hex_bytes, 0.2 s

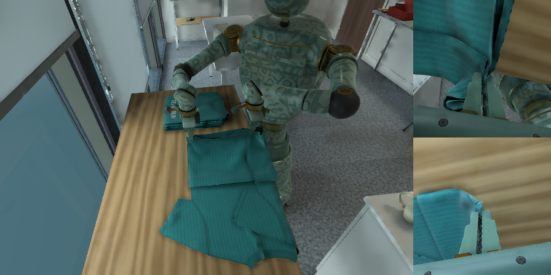R -96 667 738, 0 100 0, -11 0 99, 3. L 168 667 764, 1 100 0, -10 0 100, 5. Base. Camera 1617, -3 68 74, 100 4 0

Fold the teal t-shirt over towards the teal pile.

800800800800800800F4D800800800800800800FFF6A86C77FD
